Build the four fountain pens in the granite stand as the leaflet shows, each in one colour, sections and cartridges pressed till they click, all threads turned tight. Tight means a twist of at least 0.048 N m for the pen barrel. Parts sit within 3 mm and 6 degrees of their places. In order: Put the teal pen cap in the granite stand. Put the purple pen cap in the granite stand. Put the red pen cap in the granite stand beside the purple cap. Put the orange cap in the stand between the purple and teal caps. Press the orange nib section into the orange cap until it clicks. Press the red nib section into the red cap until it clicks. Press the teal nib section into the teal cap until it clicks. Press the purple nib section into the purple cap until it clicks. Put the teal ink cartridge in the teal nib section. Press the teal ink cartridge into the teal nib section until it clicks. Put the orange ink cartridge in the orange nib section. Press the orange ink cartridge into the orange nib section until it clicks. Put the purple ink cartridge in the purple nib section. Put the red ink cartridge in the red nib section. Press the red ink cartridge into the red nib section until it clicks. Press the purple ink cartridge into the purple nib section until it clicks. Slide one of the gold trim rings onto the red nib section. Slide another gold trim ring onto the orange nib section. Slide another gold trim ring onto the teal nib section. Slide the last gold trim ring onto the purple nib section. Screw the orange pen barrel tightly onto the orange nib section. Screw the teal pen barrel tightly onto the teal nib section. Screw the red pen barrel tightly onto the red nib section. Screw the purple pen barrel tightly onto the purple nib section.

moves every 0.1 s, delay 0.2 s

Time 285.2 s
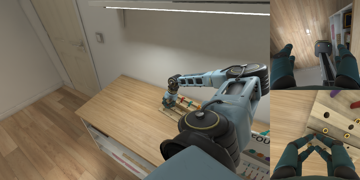C542 R562650373500600500594500466006t519489631i519511632m481506632r481492632e592553316 L381576269500600500570500571112t519566631i519434631m481434631r481566631e391534195 E454541

Rt500515493i500478489m500479487r500520489
Rm500479487
hold
Rt500513494m500480488
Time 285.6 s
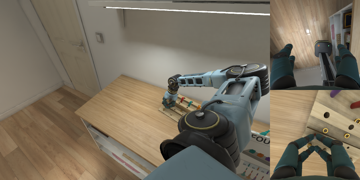C542 R562650373500600500594500466001t519492631i519509631m481503631r481493631e592553316 L381576269500600500570500571112t519566631i519434631m481434631r481566631e391534195 E454541

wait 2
Rt500507497i500489495m500489495r500510495
Rt500501500i500501500m500499500r500499500
Rt500498500i500502500m500502500r500498500
Rt500496500i500504500m500504500r500496500
Rt500493500i500505500m500510500r500495500
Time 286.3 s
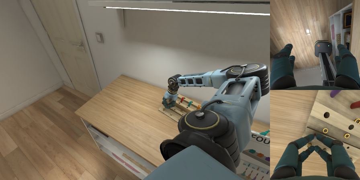C542 R562650373500600500594500466004t519491631i519511632m481505632r481491631e592553316 L381576269500600500570500571112t519566631i519434631m481434631r481566631e391534195 E454541

Rt500493500i500505500r500495500
Rt500497500i500502499
hold
hold
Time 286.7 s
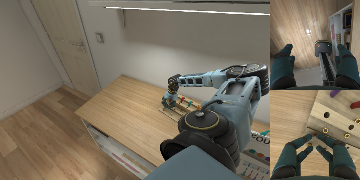C542 R562650373500600500594500466015t519484631i519515631m481514632r481486631e592553316 L381576269500600500570500571112t519566631i519434631m481434631r481566631e391534195 E454541

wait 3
R500499498
R499499498t500504500i500496500m500494499r500505500
hold
Rt500504500m500494499r500505500
Rt500504500i500496500m500495500r500505500
Rt500504500i500496500m500496500r500505500
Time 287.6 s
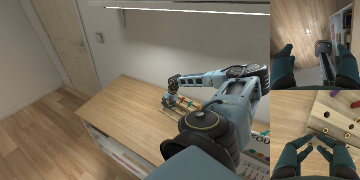C542 R562650373500600500594500466008t519488631i519512631m481510631r481489631e592553316 L381576269500600500570500571112t519566631i519434631m481434631r481566631e391534195 E454541

Rt500504500m500496500r500505500
Rt500502499i500497498m500497498r500504498
Rt500507496i500488494m500490494r500511494
Rt500511494i500481490m500483490r500517490
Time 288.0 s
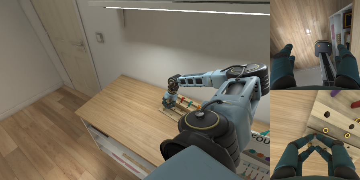C542 R562650373500600500594500466004t519491631i519511631m481507631r481493632e592553316 L381576269500600500570500571112t519566631i519434631m481434631r481566631e391534195 E454541

Rt500512494i500480490m500481490r500518490
Rr500518490
hold
hold
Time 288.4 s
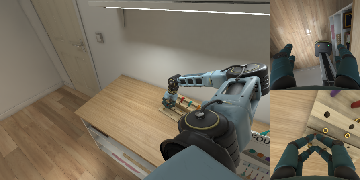C542 R562650373500600500594500466001t519492630i519509630m481505630r481495630e592553316 L381576269500600500570500571112t519566631i519434631m481434631r481566631e391534195 E454541

R500489499
R502480498500499500500
R513477497500495500500
R524483496500492500500e510494486
R525496496500491500500
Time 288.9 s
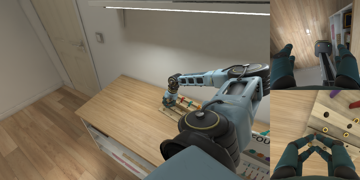C542 R563645372500600500595500468001t519492630i519509630m481505630r481495630e593551314 L381576269500600500570500571112t519566631i519434631m481434631r481566631e391534194 E454541

R519508497500494500500
R510511498500496500500
hold
hold
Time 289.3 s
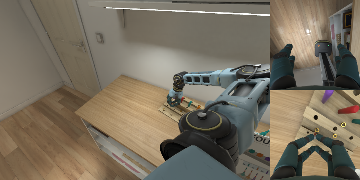C542 R569646372500600500597500476001t519492630i519509630m481505630r481495630e595551312 L381576269500600500570500571112t519566631i519434631m481434631r481566631e391534195 E454541

hold
hold
R501502498
R501505499
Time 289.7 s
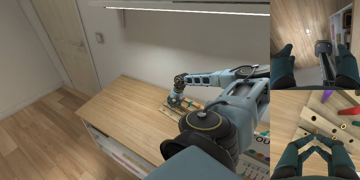C542 R570647372500600500597500477001t519492630i519509630m481505630r481495630e595551311 L381576269500600500570500571112t519566631i519434631m481434631r481566631e391534194 E454541

R501507499
R500506499
R500504499
R500502499500500501500
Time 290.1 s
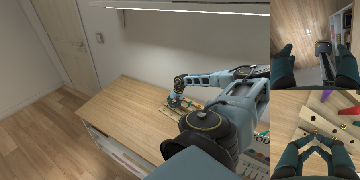C542 R570649372500600500597500477001t519492630i519509630m481505630r481495630e594552312 L381576269500600500570500571112t519566631i519434631m481434631r481566631e391534195 E454541

R500501500497501505500
R500499500495501509500
R500498501493501512500
R500497502493501513500
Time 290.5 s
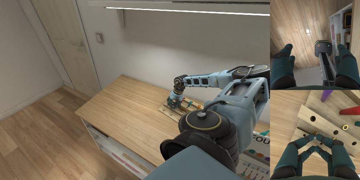C542 R570650372497600498597503476001t519492630i519509630m481505630r481495630e594552313 L381576269500600500570500571112t519566631i519434631m481434631r481566631e391534195 E454541

R500497502495500509500
R500498500497500505500
R500498499
R501497498
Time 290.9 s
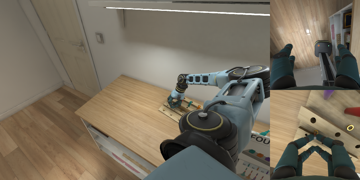C542 R570649373484598490596513475001t519492630i519509630m481505630r481495630e593554314 L381576269500600500570500571112t519566631i519434631m481434631r481566631e391534194 E454541

R501495499
R501493499
R501492499
R501492499
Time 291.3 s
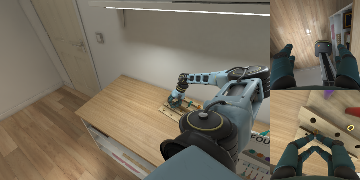C542 R570648373483598490596514475001t519492630i519509630m481505630r481495630e593554314 L381576269500600500570500571112t519566631i519434631m481434631r481566631e391534194 E454541

R501494499
R500496499
hold
hold
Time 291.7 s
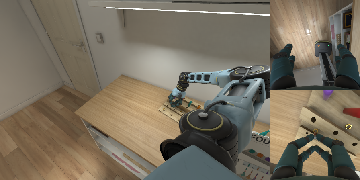C542 R570646373483598490596514475001t519492630i519509630m481505630r481495630e593553313 L381576269500600500570500571112t519566631i519434631m481434631r481566631e391534195 E454541

hold
R507494492503500495500
R516489483507499488500
R528488471513500479500
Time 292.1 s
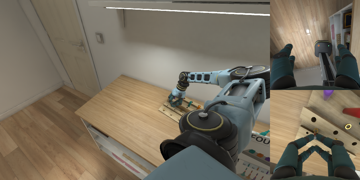C542 R572645372486599491596511475001t519492630i519509630m481505630r481495630e594553312 L381576269500600500570500571112t519566631i519434631m481434631r481566631e391534194 E454541

R534492465516500474500e514469466
R528503470514500478500
R517513481509500486500
R508515491
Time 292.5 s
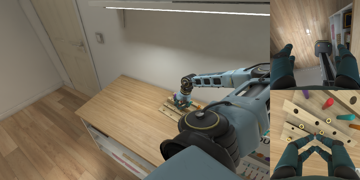C542 R582644362513599508596489475001t519492630i519509630m481505630r481495630e599543303 L381576270500600500570500571112t519566631i519434631m481434631r481566631e391534195 E454541

hold
hold
hold
hold
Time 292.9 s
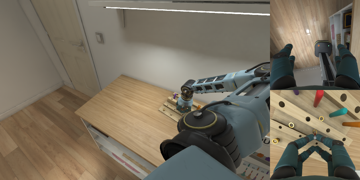C542 R584647361516598510596487475001t519492630i519509630m481505630r481495630e598542302 L381576269500600500570500571112t519566631i519434631m481434631r481566631e391534194 E454541

hold
hold
R500500500
hold
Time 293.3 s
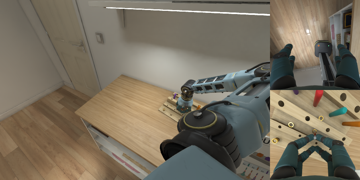C542 R584647361516598510596487475001t519492630i519509630m481505630r481495630e598542303 L381576270500600500570500571112t519566631i519434631m481434631r481566631e391534195 E454541

R501499499501500500500
R501499499
hold
hold
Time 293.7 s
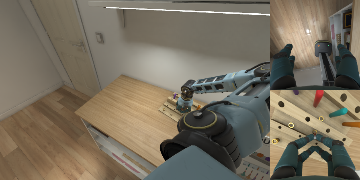C542 R584647361516598510596487475001t519492630i519509630m481505630r481495630e598542303 L381576270500600500570500571112t519566631i519434631m481434631r481566631e391534195 E454541

R499503499
R499506499
R500507499
R500506499
R500504499
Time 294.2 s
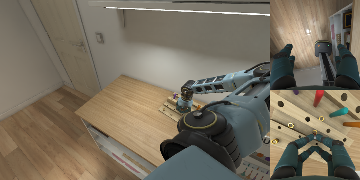C542 R584649361516598510596487475001t519492630i519509630m481505630r481495630e598543304 L381576270500600500570500571112t519566631i519434631m481434631r481566631e391534195 E454541

R500503499499500500500
R499500499496500500500
R497499499493500501500
R496497500491500502500
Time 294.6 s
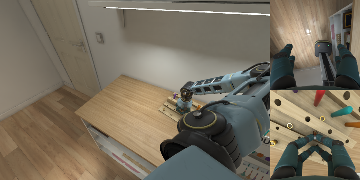C542 R584650361516598509596487475001t519492630i519509630m481505630r481495630e597544305 L381576270500600500570500571112t519566631i519434631m481434631r481566631e391534195 E454541

R495497501489500503500
R495497501489500503500
R495497500489500503500
R495497500489500503500
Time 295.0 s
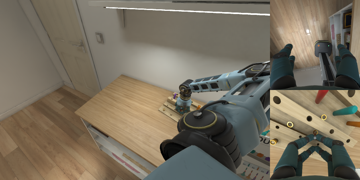C542 R583650361514599498596486476001t519492630i519509630m481505630r481495630e596546308 L381576270500600500570500571112t519566631i519434631m481434631r481566631e391534195 E454541

R495497500489500502500
hold
R498499500496500501500
R500498500
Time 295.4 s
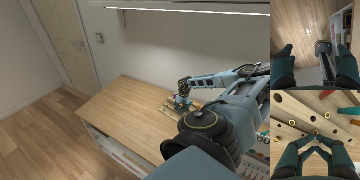C542 R581649361511598485597486478001t519492630i519509630m481505630r481495630e594549312 L381576269500600500570500571112t519566631i519434631m481434631r481566631e391534195 E454541

R501497499
R501495499
R501493499
R501492499
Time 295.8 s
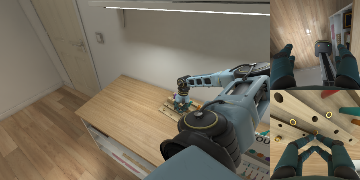C542 R581649362510598483597486479001t519492630i519509630m481505630r481495630e594549312 L381576269500600500570500571112t519566631i519434631m481434631r481566631e391534195 E454541

R501492499
R500494499
R500496499
hold
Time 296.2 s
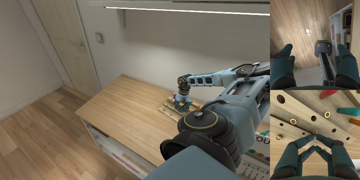C542 R581646362510598483597486479001t519492630i519509630m481505630r481495630e595549311 L381576269500600500570500571112t519566631i519434631m481434631r481566631e391534195 E454541

hold
hold
R500489500501508500500
R500480501502517500500
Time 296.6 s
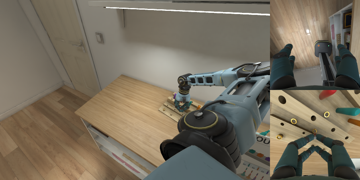C542 R581646362510598483597486478001t519492630i519509630m481505630r481495630e595548311 L381576269500600500570500571112t519566631i519434631m481434631r481566631e391534195 E454541

R500478503503530500500
R501483505503540500500e504498493
R500489507504546499500e503502496
R501492509504548499500e502501497
